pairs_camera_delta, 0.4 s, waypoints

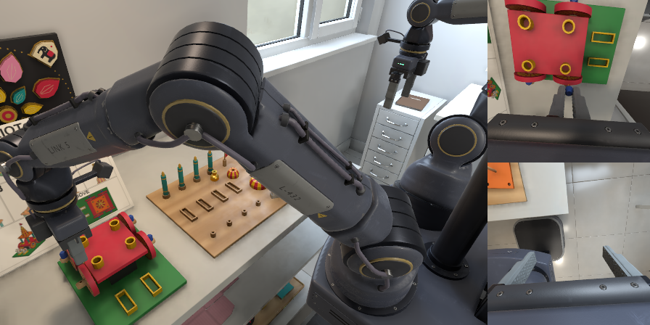R 434 -183 881, -3 82 57, 71 -39 59, 110. L -304 167 571, -2 82 57, 71 41 -57, 11. Base. Camera 600, 3 -82 -57

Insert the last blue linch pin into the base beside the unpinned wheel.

R: position x=+0 y=+0 z=+0 rotation rx=-0.2 ry=+0.2 rz=-0.2 | L: position x=-17 y=+37 z=+13 rotation rx=+0.3 ry=-0.3 rz=+0.0 grip=-11 | base forward=+0 left=+0 turn_left=+0.0
